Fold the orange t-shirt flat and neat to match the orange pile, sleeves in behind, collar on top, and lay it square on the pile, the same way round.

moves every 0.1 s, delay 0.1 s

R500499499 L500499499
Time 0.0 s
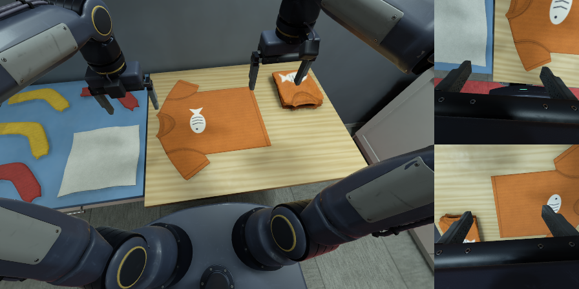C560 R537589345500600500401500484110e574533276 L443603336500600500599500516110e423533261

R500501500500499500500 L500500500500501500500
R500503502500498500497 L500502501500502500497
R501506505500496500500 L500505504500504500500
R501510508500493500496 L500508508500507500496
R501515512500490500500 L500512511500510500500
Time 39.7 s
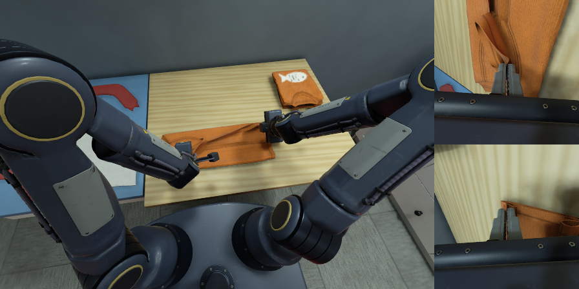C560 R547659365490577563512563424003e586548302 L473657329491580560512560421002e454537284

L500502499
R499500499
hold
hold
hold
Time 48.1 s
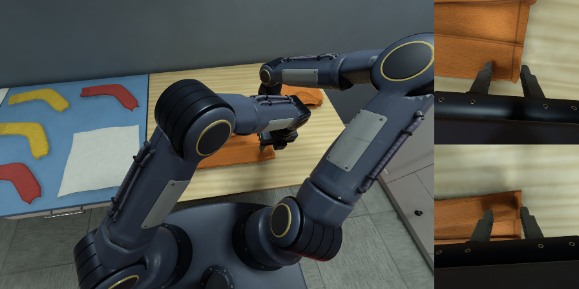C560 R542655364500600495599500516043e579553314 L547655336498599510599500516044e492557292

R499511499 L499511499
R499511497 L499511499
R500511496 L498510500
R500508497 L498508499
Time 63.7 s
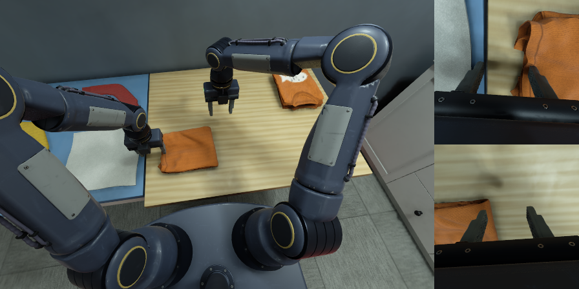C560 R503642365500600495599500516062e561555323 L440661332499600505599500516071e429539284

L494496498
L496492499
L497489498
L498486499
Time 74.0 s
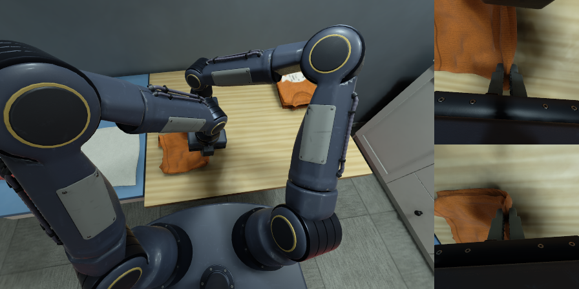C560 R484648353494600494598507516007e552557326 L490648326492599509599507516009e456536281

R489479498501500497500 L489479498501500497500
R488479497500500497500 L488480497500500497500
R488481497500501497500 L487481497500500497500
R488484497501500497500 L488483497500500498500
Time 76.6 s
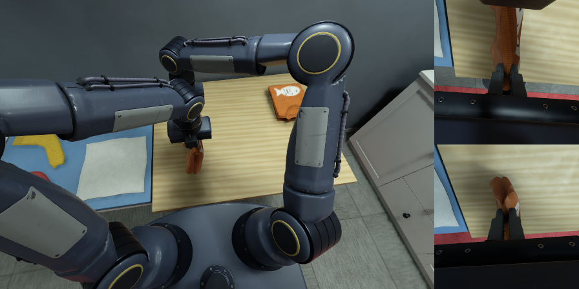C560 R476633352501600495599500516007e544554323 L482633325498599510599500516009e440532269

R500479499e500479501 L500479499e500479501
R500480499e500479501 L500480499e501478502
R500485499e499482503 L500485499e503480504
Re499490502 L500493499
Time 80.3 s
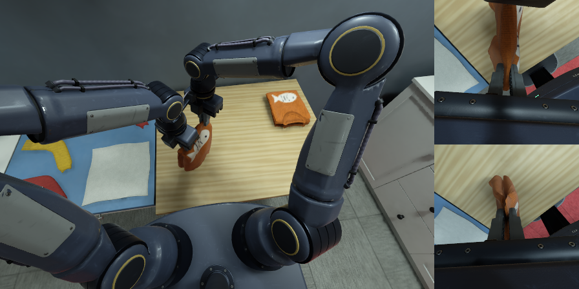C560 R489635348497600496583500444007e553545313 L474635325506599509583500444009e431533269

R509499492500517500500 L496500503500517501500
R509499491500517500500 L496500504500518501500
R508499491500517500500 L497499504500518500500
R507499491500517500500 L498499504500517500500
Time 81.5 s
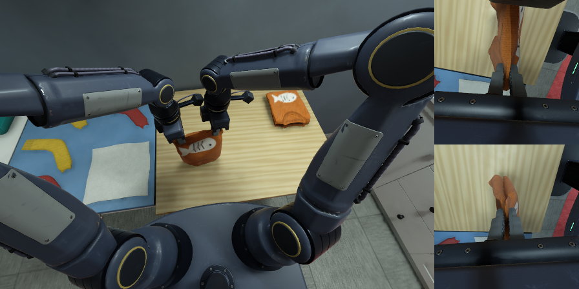C560 R498635339495600499525500403007e558538301 L471635331510599503526500403009e427536275

R502500495500506500500 L501499502500506500500
R501499496500504500500 L500499501500504500500
hold
hold
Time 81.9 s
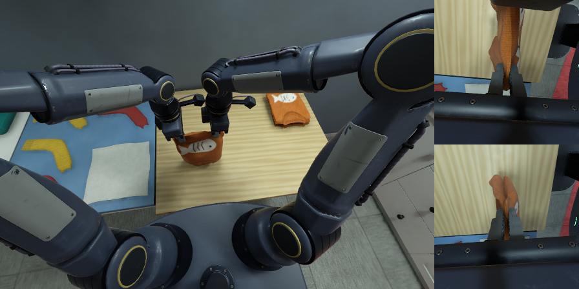C560 R499635337494600499516500401007e558537299 L471635333510599502517500401009e426536277

hold
hold
B500498500
B502491500
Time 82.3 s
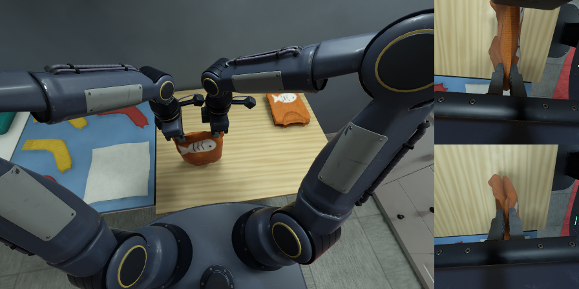C560 R499635337494600499516500401007e558537299 L471635333510599502516500401009e426536277

B504482500
B506473500
B507465499
B509457499
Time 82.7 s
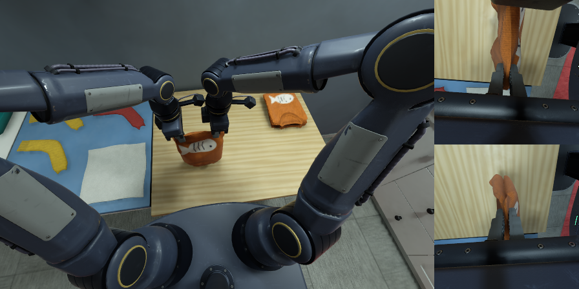C560 R499635337495600499516500401007e559537299 L472635333511599502516500401009e427536277

B511450500
B512443500
B513437499
B514433499
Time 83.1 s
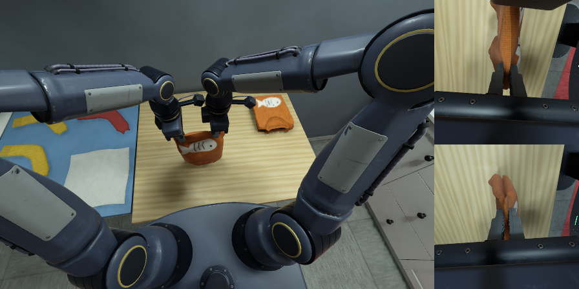C560 R499635337495600499516500401007e559537299 L472635333511599502516500401009e427536277

B515431499
B515429499
B515427499
B515428499
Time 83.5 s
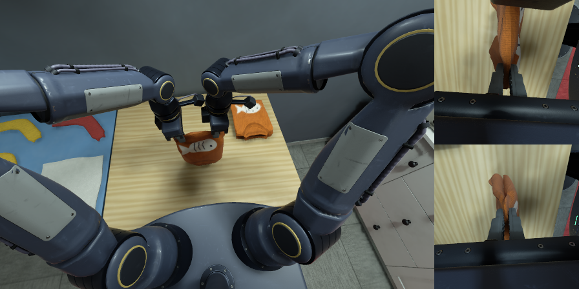C560 R499635337495600499516500401007e562537301 L471635333511599502516500401009e430536278

B515430499
B515432499
B514436500
B512441500
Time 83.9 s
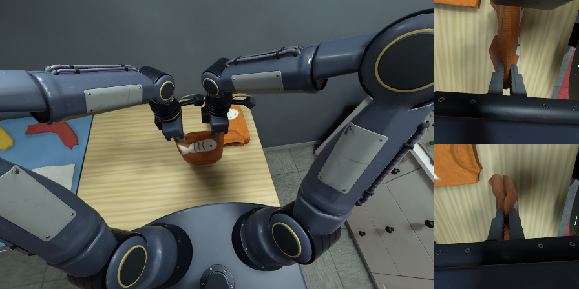C560 R498635337494600499516500401007e558537299 L471635333510599502516500401009e426536277

B511446500
B510455499
B508462499
B506470499
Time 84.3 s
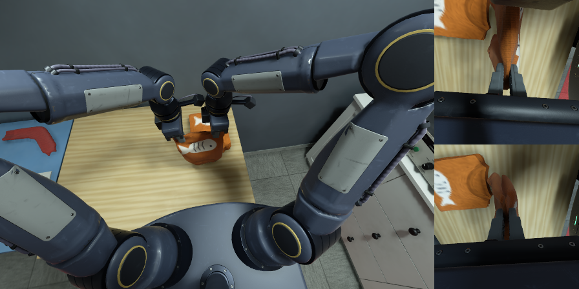C560 R498635337494600499516500401007e559537300 L471635332510599502516500401009e428536277

B504478500
B503487500
hold
hold
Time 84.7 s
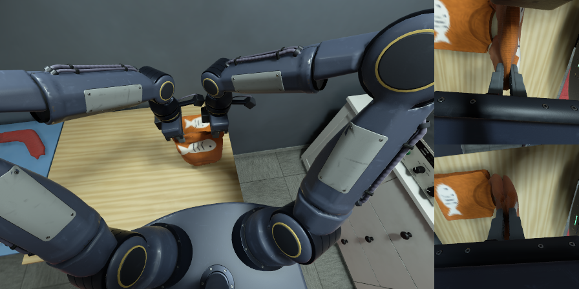C560 R498635337494600499516500401007e557537299 L471635332510599502516500401009e425536276

hold
hold
hold
hold
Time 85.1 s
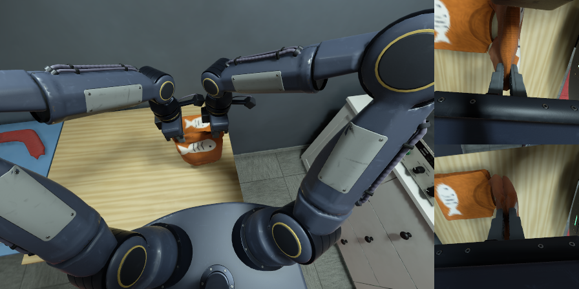C560 R499635337495600499516500401007e558537299 L471635333510599502516500401009e427536277

hold
hold
hold
hold
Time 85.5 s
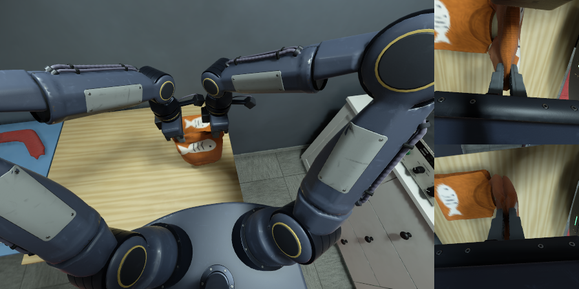C560 R499635337495600499516500401007e558537299 L471635333510599502516500401009e426536277

hold
hold
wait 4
R500501500 L500501500
R500503501 L500503501
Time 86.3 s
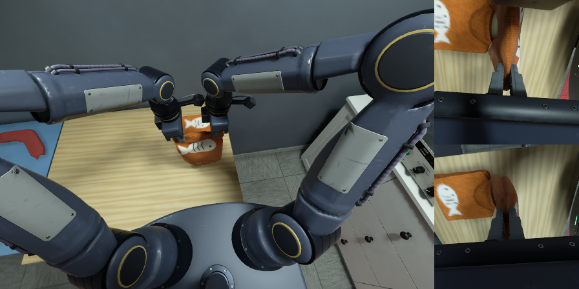C560 R499635337494600499516500401007e558537299 L471635333510599502516500401009e426536277

R500507503 L500507503
R500510505500499500500 L500510505500499500500
R500513508 L499513507
R500514511 L499514510
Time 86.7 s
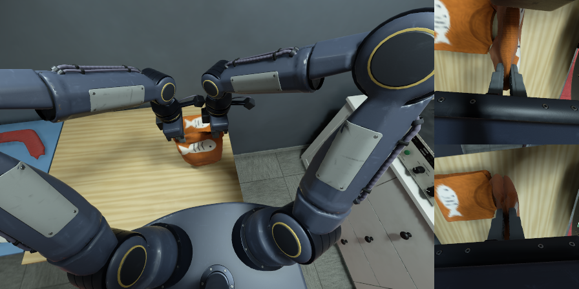C560 R499637338495600499516500401007e557538301 L471637334510599502516500401009e427537279

R499515514 L498515513
R498514516499500500500 L497514516499499500500
R498513519498500500500 L497512519498499500500
R497511520498500500500 L497510521498500499500
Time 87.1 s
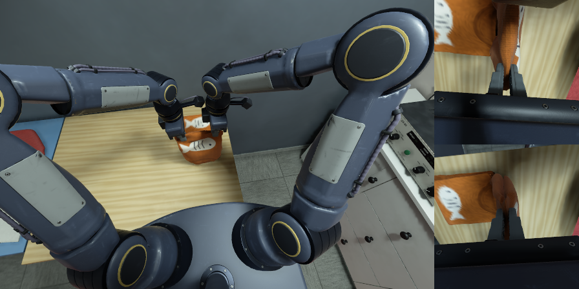C560 R498644344495600499517499401007e554541308 L470644340510599501518499402009e428540286

R497511522498500500500 L497511522498501499500
R496510522498500499500 L496511521498500500500
R497511521497500499500 L496511521497500500500
R497512521 L496511521
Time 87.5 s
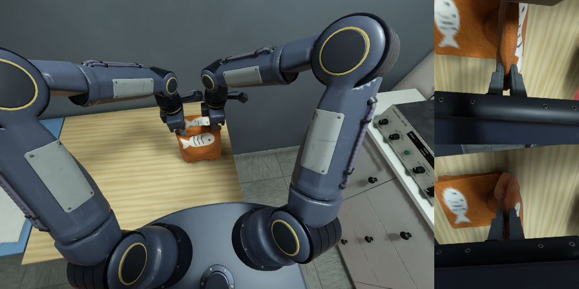C560 R497648352495600495517496402007e551547315 L469648347511599498517496402009e429546295

R497512520498500500500 L496512520498500500500
R497512520498500500500 L497512520498500500500
R497512520497500500500 L497513519497500499500
R497513520 L497513519
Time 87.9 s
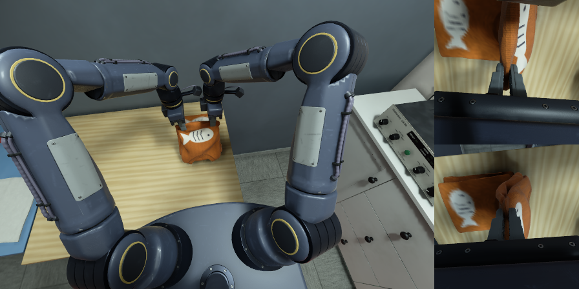C560 R495654362496600491517492402007e547553323 L467654357512599494518492402009e430552303

R496513520498500499500 L497513519498500500500
R497513519498501499500 L497513519498500500500
R497514519498501500500 L497514519497500500500
R497514519498500500500 L497513518
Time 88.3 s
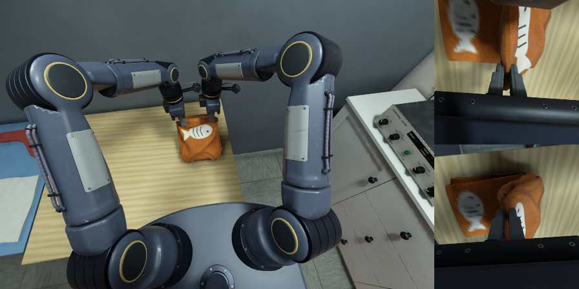C560 R493659370497599487517488402007e543562330 L466660366512599490518488402009e431560311

R497513517498500500500 L497512517498500500500
R497511515498500500500 L497511515498501499500
R498510512 L498510512
R499508510499500499500 L498508510499500500500
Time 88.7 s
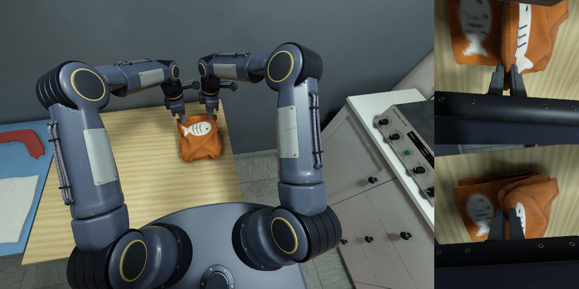C560 R492665378497599484517485403007e540570335 L465665373513598486518484403009e432569317

R499505506499500499500 L499506506
R499503504 L499503504
L500501502500500500500
hold
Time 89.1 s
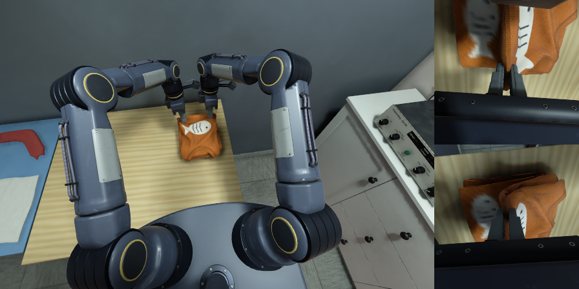C560 R492668381498598482517483403007e538575337 L464668376513598485518483403009e433573320

hold
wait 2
R500499500
R500500501 L499500500
R500502503499500500500 L499502503
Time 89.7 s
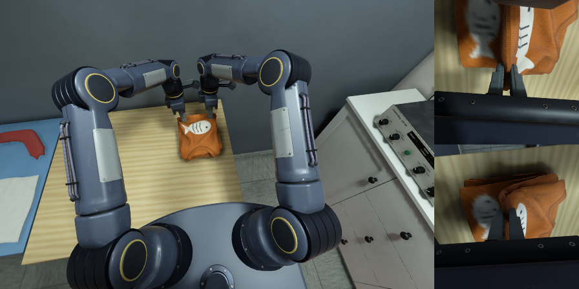C560 R491668382498598483517483403007e538575337 L464668377513598485518483403009e433574320

R499505506 L499505506499500500500
R499507509 L499507509
R499508511499500500500 L498508511499500499500
R498509512 L498509512499500499500
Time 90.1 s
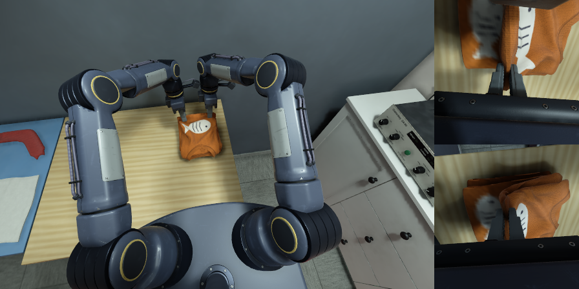C560 R491670384498598482517482403007e536579339 L464670379513598484518482403009e434577322

R498510512499501500500 L498510512499500500500
R498510511499500500500 L498510511499501500500
R499511511499500499500 L498510511499500500500
R498511511499500499500 L498511510499500500500
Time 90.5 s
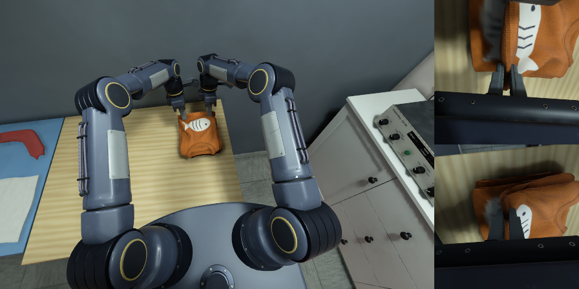C560 R490674389498598480517480403007e533587341 L463674385514597482517480404009e436585325

R498511510499500500500 L498512510499500500500
R499511510498500500500 L498512510498500500500
R499512509 L499511509
R499511508499500499500 L499510508498500500500
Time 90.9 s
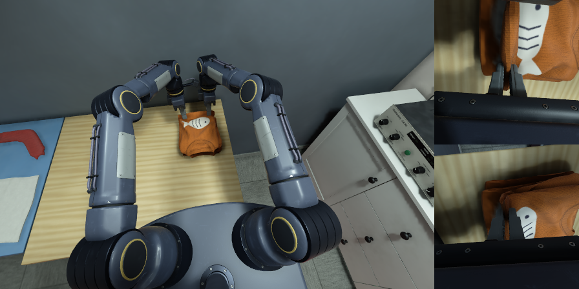C560 R489679394498597477517478404007e528597343 L462679389514597480517478404009e439595328

R499507505499500500500 L499507505
R500505502 L500505502
L500502500
hold
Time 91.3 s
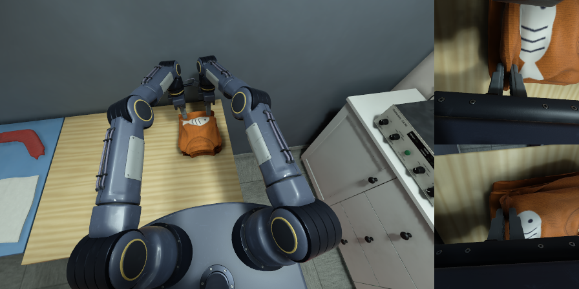C560 R489683397498597476517476404007e524607343 L461683392514597478517476405009e442604330

hold
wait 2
R500500499 L500499499
R500500500501500500503 L500499500501500500505
R500499501 L500499501502500500500
